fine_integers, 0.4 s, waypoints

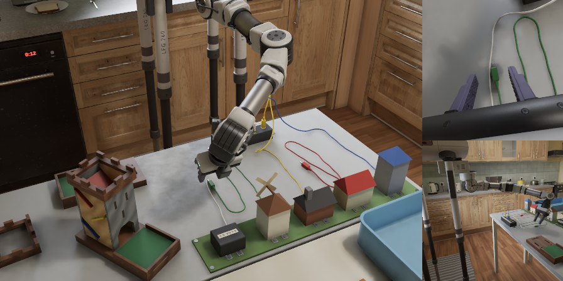R 733 -211 49, -51 -2 -86, -5 100 1, 52. Base. Camera 1677 -572 843, -77 30 -56, 37 93 -2
73273,-21149,4892,615,-26082,97,5188,0,0,0

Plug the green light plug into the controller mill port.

73100,-21029,1890,628,-26078,81,1988,-4,-8,1
